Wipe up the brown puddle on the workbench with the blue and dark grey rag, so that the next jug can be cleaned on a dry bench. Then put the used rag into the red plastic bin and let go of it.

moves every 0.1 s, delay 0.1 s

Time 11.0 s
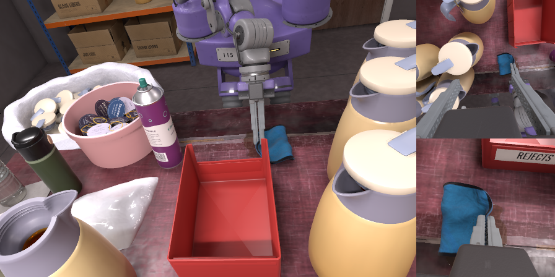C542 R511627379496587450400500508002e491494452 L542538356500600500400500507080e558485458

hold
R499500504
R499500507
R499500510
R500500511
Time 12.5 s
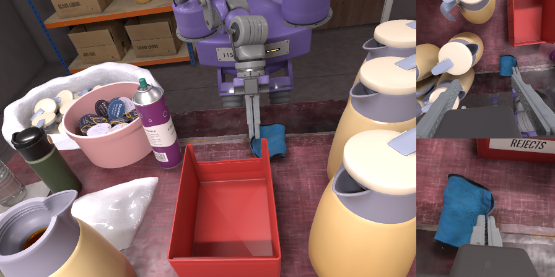C542 R509627384496587450400500508002e490493453 L542538356500600500400500507080e558485458

R498500488
R498500490
R498500492
R498500495
R499500498
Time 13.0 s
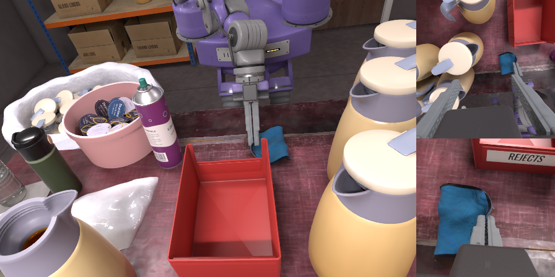C542 R508627379496587450400500508002e490494452 L542538356500600500400500507080e558485458

hold
R500500500
hold
hold
R499500501
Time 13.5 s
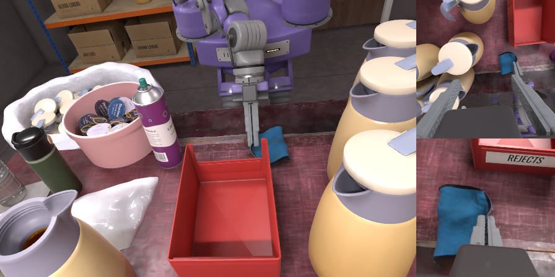C542 R508627379496587450400500508002e490494452 L542538356500600500400500507080e558485458

R498500503500499500500
R499500507
R499500510
R499500512
R500500513
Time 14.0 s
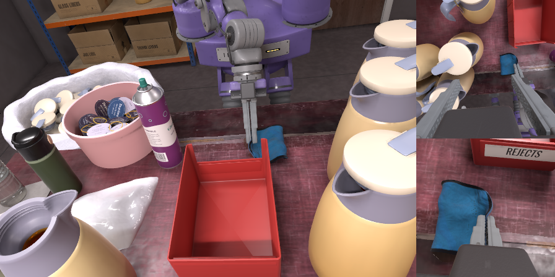C542 R507627383497587450400500507002e489493453 L542538356500600500400500507080e558485458

R500500512
R499500510
R499500507
R499500504
R498500499
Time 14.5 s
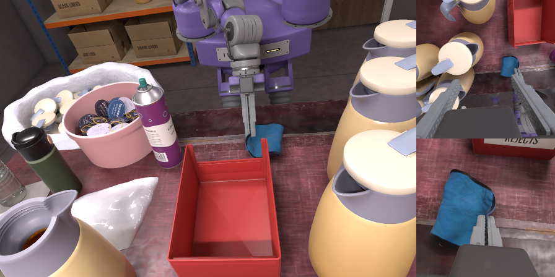C542 R507627388496587450400500507002e490492454 L542538356500600500400500507080e558485458

R498500495
R498500491
R497500489
R497500488
R498500487
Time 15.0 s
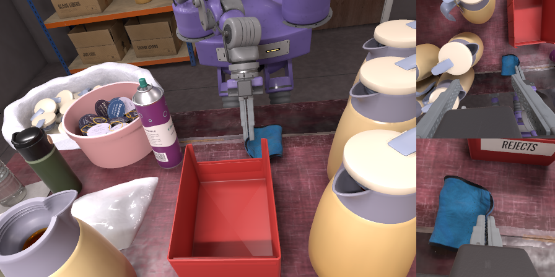C542 R506627383496587450400500507002e489493453 L542538356500600500400500507080e558485458

R498500488
R498500491
R498500494
R498500498
R499500503
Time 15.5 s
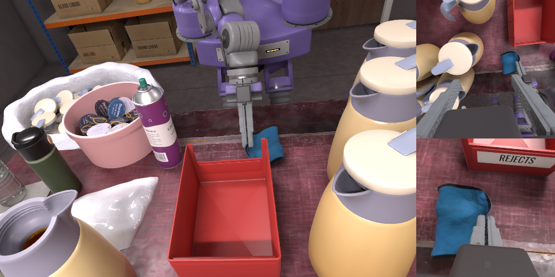C542 R504627379496587450400500507002e488493452 L542538356500600500400500507080e558485458

R499500507
R500500510
R500500513
R499500514
R499500513
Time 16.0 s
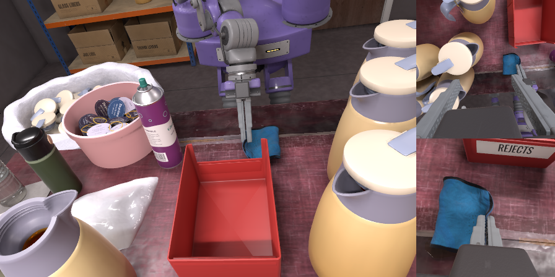C542 R504627385496587450400500507002e488493453 L542538356500600500400500507080e558485458

R499500512
R499500509
hold
R499500500
R498500496
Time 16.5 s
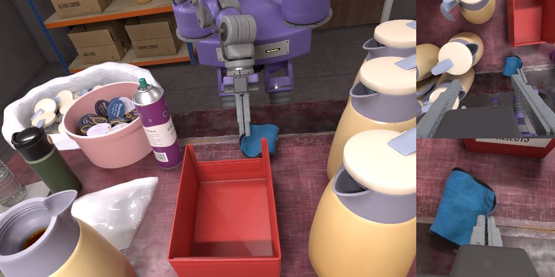C542 R504627388496587450400500507002e488492454 L542538356500600500400500507080e558485458

R498500492
R498500488
R497500486
R497500486
R498500487
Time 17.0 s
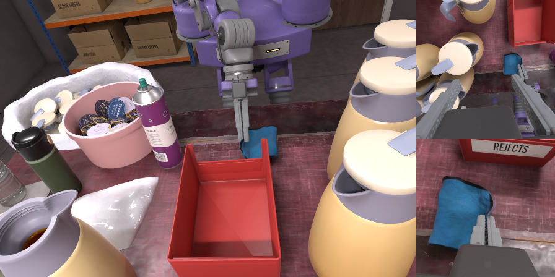C542 R502627382496587450400500507002e487493453 L542538356500600500400500507080e558485458

R498500489
R498500493
R498500498
R499500502
R499500506
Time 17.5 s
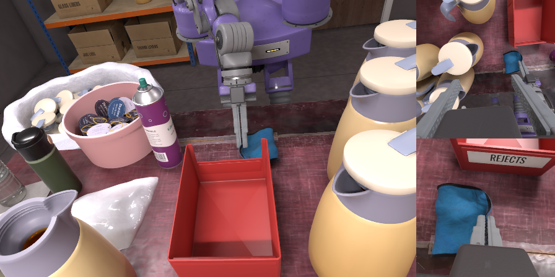C542 R501627379496587450400500507002e487493452 L542538356500600500400500507080e558485458

R500500510
R500500514
R500500515
R499500514
R499500513
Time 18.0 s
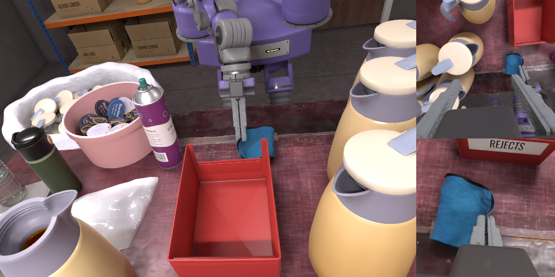C542 R501627386496587450400500507002e487492453 L542538356500600500400500507080e558485458

R499500510
R499500507
hold
hold
hold
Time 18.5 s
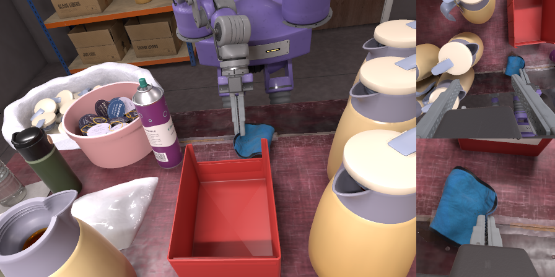C542 R501627389496587450400500507002e487492454 L542538356500600500400500507080e558485458

hold
R499500498
R498500496
R498500493
R498500490
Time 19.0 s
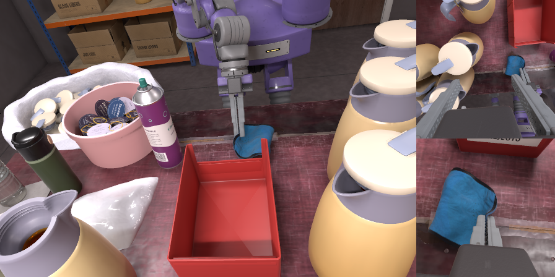C542 R500627388496587450400500507002e487492454 L542538356500600500400500507080e558485458

R498500488
R498500487
R498500487
R497500489
R497500493
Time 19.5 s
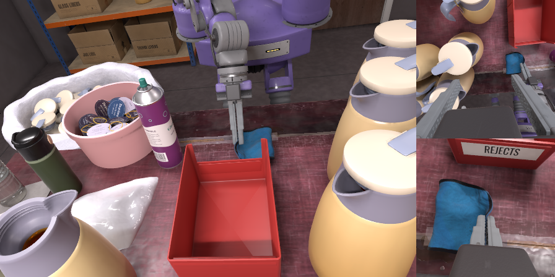C542 R499627381496587450400500507002e486493452 L542538356500600500400500507080e558485458

R498500497
R499500501
R499500505
R500500509
R500500512
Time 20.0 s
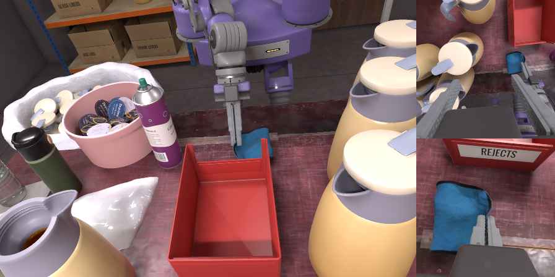C542 R498627382496587450400500507002e485493453 L542538356500600500400500507080e558485458

R499500514
R499500514
R500500513
R500500511
R499500506
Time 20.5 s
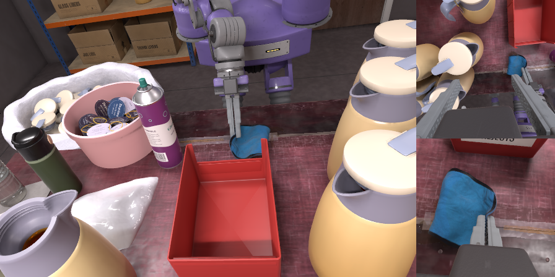C542 R498627389496587450400500507002e486492454 L542538356500600500400500507080e558485458

R498500502
R498500498
R498500493
R498500489
R498500487
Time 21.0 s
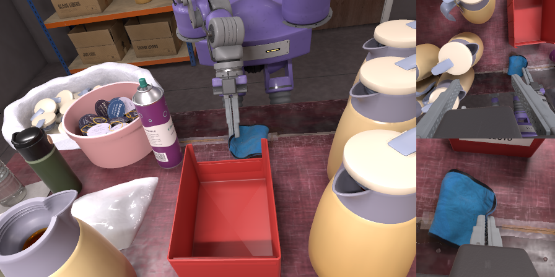C542 R497627387496587450400500507002e485492454 L542538356500600500400500507080e558485458

R497500486
R497500486
R498500487
R498500491
R498500496
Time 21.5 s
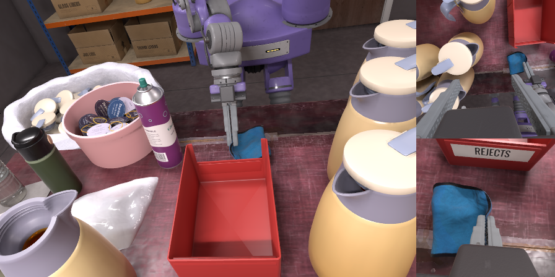C542 R496627381496587450400500507002e484493452 L542538356500600500400500507080e558485458

R499500500
R499500505
R499500509
R500500513
R500500515
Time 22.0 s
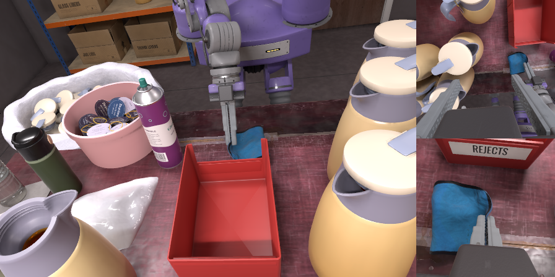C542 R495627384496587450400500507002e484492453 L542538356500600500400500507080e558485458

R499500515
R499500515
R500500512
R500500508
R499500503
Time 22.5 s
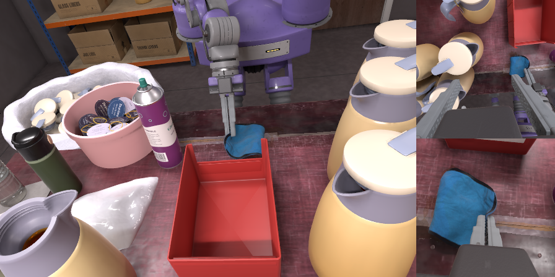C542 R495627391496587450400500507002e484491454 L542538356500600500400500507080e558485458

R498500499
R498500494
R498500489
R497500485
R497500484
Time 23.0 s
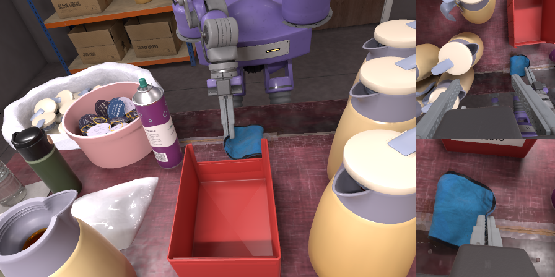C542 R494627387496587450400500507002e483492453 L542538356500600500400500507080e558485458

R497500484
R497500486
R498500490
R499500494
R499500497
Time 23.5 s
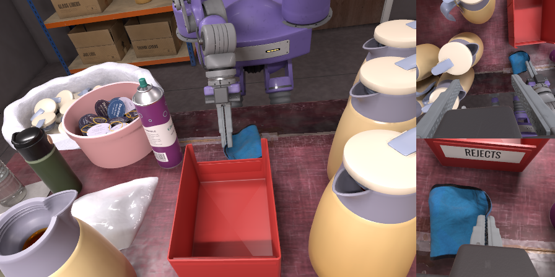C542 R492627380496587450400500507002e483493452 L542538356500600500400500507080e558485458

hold
hold
R509491499
R519481498
R526474499
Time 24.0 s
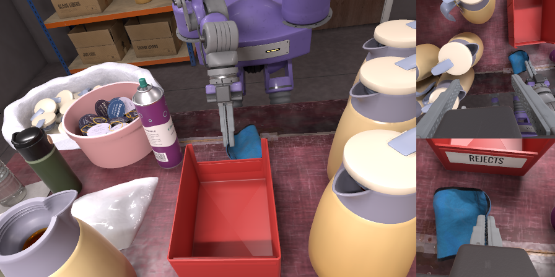C542 R496623379496587451400500507002e483490456 L542538356500600500400500507080e558485458

R530470498499500499500
R532468498
R532469500
R534474507
R537480515
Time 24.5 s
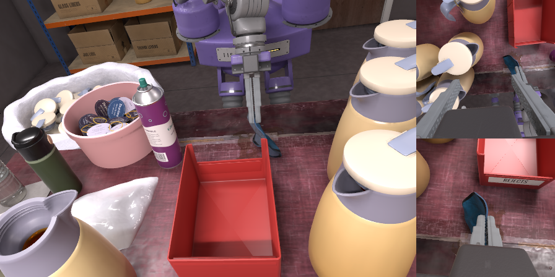C542 R514607380497587450400500507002e484483470 L542538356500600500400500507080e558485458

R538486522500500500500
R536489525
R530492523
R523495518
R513497509
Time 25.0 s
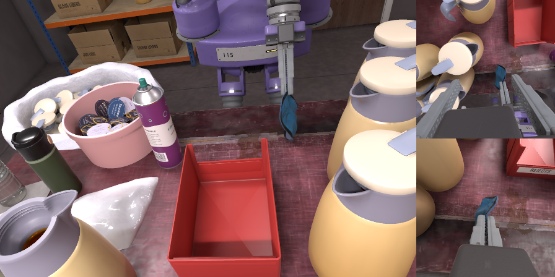C542 R532601392497586450400500507002e485481476 L542538356500600500400500507080e558485458

R504499502
hold
hold
hold
hold
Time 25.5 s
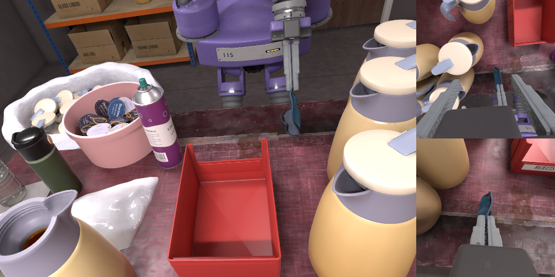C542 R533601393497587450400500507002e485481477 L542538356500600500400500507080e558485458

hold
hold
hold
hold
hold
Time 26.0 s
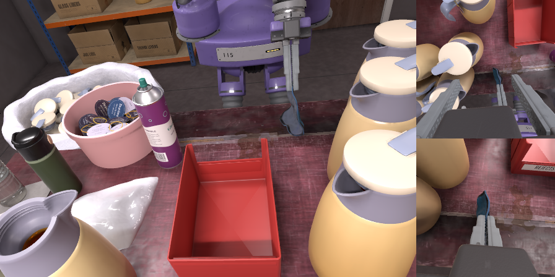C542 R533601393497587450400500507002e485481477 L542538356500600500400500507080e558485458

hold
R489506499
R477512498
R471515497
R470517497
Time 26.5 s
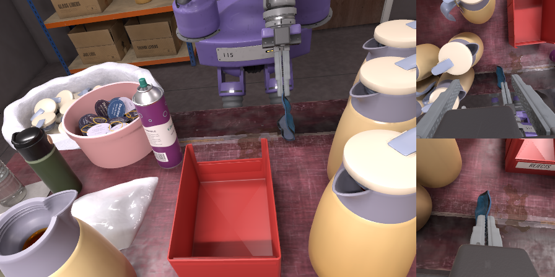C542 R525605392497587450400501507002e484481475 L542538356500600500400500507080e558485458

R470519498
R472520499
R476523500
R480525500
R483526501
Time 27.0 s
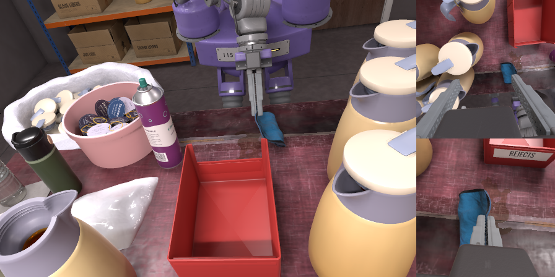C542 R510617391497586450400501507002e486485465 L542537356500600500400500507080e558485458

R484525501
R486521501
R488516501
R492508500
R497502500
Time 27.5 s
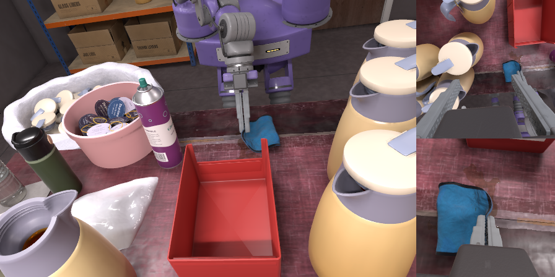C542 R503627392497586450400500507002e488492454 L542538356500600500400500507080e558485458

R499500502
R499500505
R500500507
R500500508
R499500505
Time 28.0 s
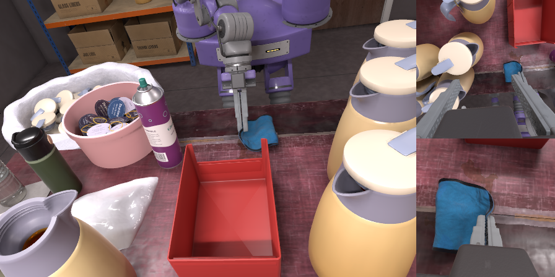C542 R503627394497587450400500507002e488491455 L542538356500600500400500507080e558485458

hold
R499500498
R498500495
R498500492
R498500490
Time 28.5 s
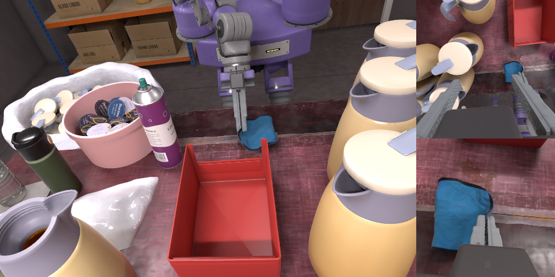C542 R502627393497587450400500507002e488491455 L542538356500600500400500507080e558485458

R498500489
R498500489
R498500491
R498500494
R499500497
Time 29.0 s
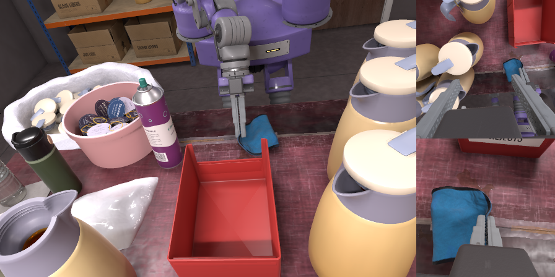C542 R501627388497587450400500507002e487492454 L542538356500600500400500507080e558485458

R499500499
R499500502
R499500506
R500500508
R500500510
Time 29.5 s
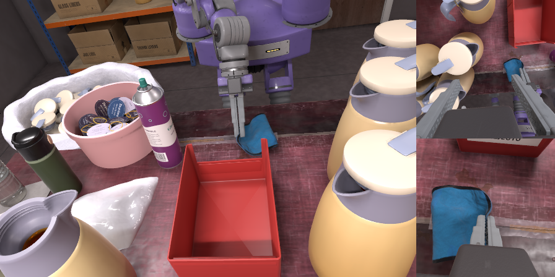C542 R501627390497587450400500507002e487492454 L542538356500600500400500507080e558485458

R500500510
R499500509
R499500507
R499500505
hold
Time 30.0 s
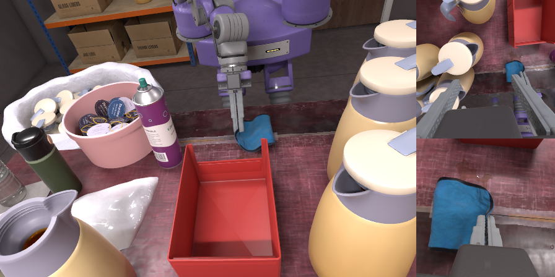C542 R500627394497587450400500507002e487491455 L542538356500600500400500507080e558485458

R499500499
R498500495
R498500492
R498500490
R498500489
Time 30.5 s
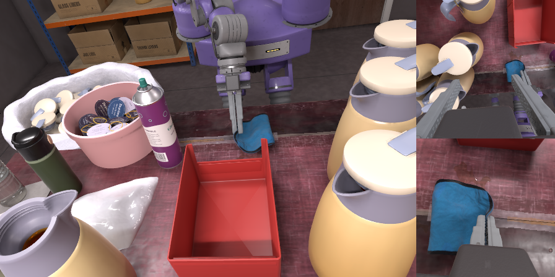C542 R499627391497587450400500507002e486491454 L542538356500600500400500507080e558485458

R498500488
R498500490
R499500492
R499500495
R499500498
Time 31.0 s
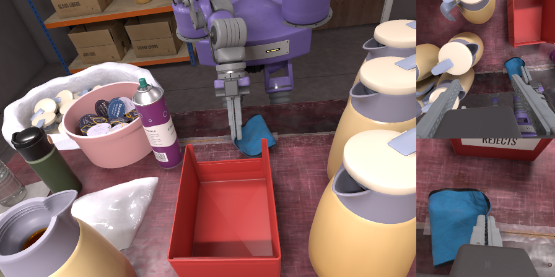C542 R498627386497587450400500507002e486492453 L542538356500600500400500507080e558485458

hold
hold
R499500497
R498499493
R497499490
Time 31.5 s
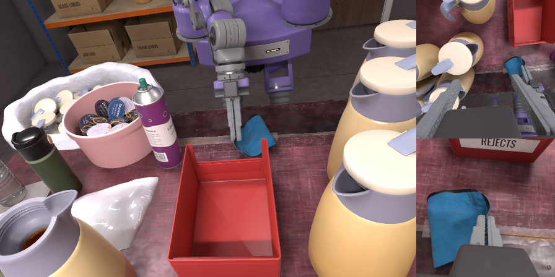C542 R498627385497587450400500507002e485492453 L542538356500600500400500507080e558485458

R496500488
R497500486
R497500485
R496500486
R497500488
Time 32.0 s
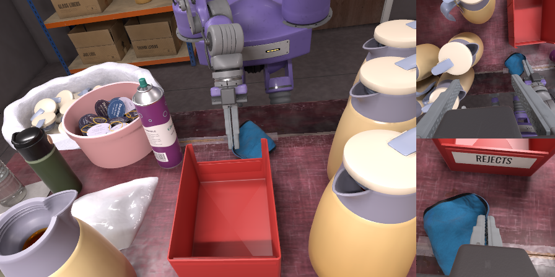C542 R496627377497587450400500507002e484493451 L542538356500600500400500507080e558485458

R498500491
R498500495
R498500500
R499500504
R499500507
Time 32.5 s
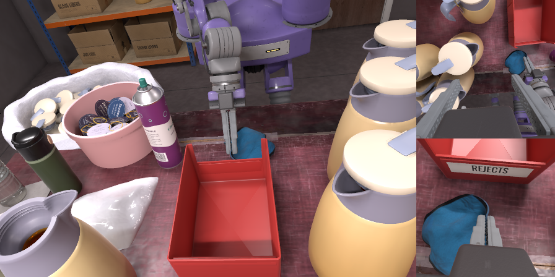C542 R495627375497587450400500507002e484493451 L542538356500600500400500507080e558485458

R499500510
R500500511
R500500511
R500500510
R500500508
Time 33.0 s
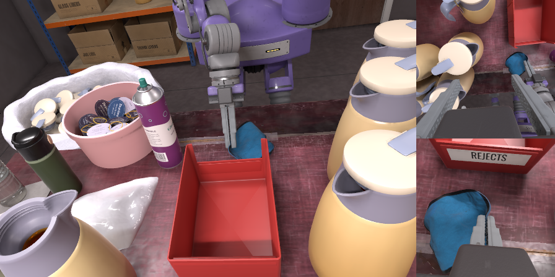C542 R495627381497586450400500507002e484492452 L542538356500600500400500507080e558485458

R499500505
hold
R499500498
R498500494
R498500491
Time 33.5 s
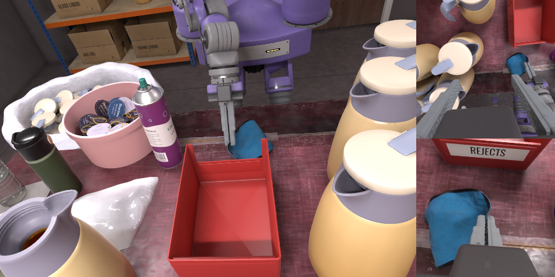C542 R494627381497587450400500507002e483492452 L542538356500600500400500507080e558485458

R498500490
R498500489
R498500490
R498500491
R498500493500500501500
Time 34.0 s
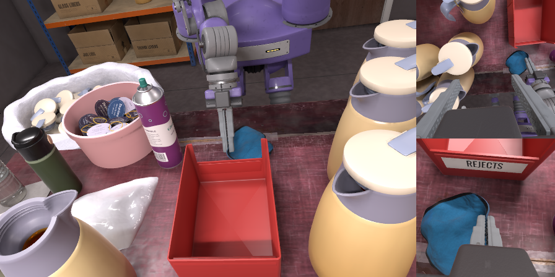C542 R493627375497587450400500507002e483493451 L542538356500600500400500507080e558485458

hold
R500500500
R500500504
R499500507
R499500510
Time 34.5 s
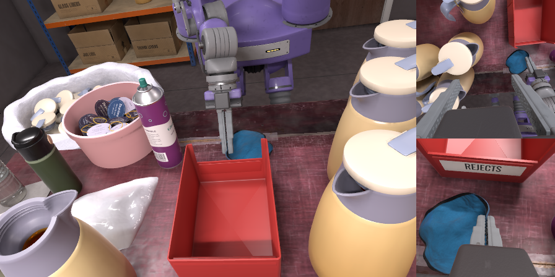C542 R492627376496587450400500507002e483493451 L542538356500600500400500507080e558485458

R500500511
R500500511
R500500510
R499500508
R499500505
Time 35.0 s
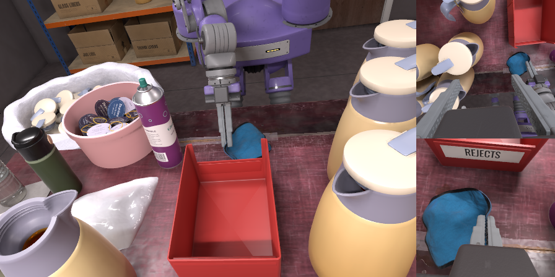C542 R492627382496587450400500507002e483492453 L542538356500600500400500507080e558485458

R499500502
R499501499
R498501495
R498500492
R498499490
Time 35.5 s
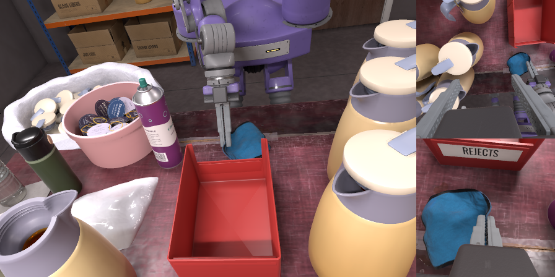C542 R491627380496587450400500507002e482492452 L542538356500600500400500507080e558485458

R498500489
R498500490
R498500491
R498500493
R499500495
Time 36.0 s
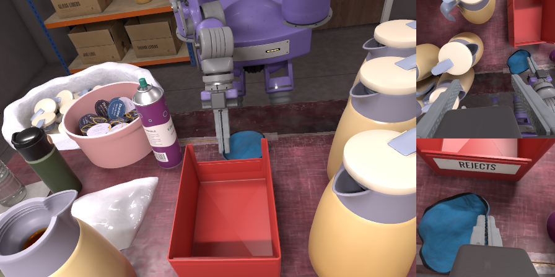C542 R490627375496587450400500507002e482493451 L542538356500600500400500507080e558485458

hold
hold
hold
R500500505
R501500511501500499500
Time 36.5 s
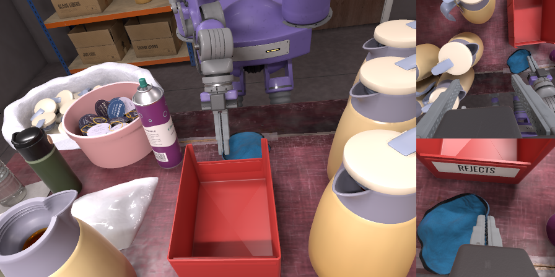C542 R490627375496587450400500507002e482493451 L542538356500600500400500507080e558485458

R501500515502500499500
R501501518502500500500
R502501519502500500500
R502500520503500500500
R502500520
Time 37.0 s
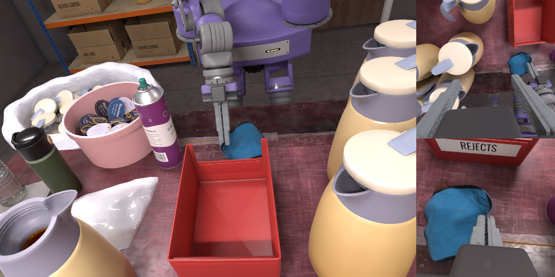C542 R491627385497589454400500507002e482491454 L542538356500600500400500507080e558485458

R502500519502500500500
R501500515502500499500
R500500510
R500501504501500500500
R501501499
